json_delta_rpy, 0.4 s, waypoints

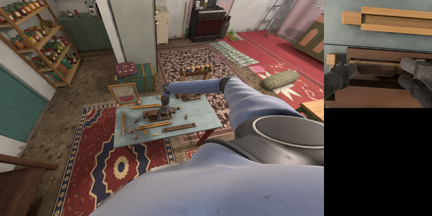R 668 -301 41, -1 0 -100, 20 98 -1, 71, tips 0 -46 177, 15 47 178, -15 47 178. Base. Head -23 53. Camera 125 -37 998, 54 -23 -81, -40 -92 0

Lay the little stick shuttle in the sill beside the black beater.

{"arm": {"position": {"x": -0.3, "y": 0.9, "z": 4.7}, "rotation": {"roll": 0.1, "pitch": -0.3, "yaw": -0.3}, "grip": 0.37, "thumb": {"thumb_x": 0.0, "thumb_y": 9.0, "thumb_z": -1.0}, "index": {"index_x": 0.0, "index_y": -6.8, "index_z": -0.7}, "middle": {"middle_x": 0.0, "middle_y": -6.9, "middle_z": -0.9}}, "head": {"pan": 0.1, "tilt": 0.0}}
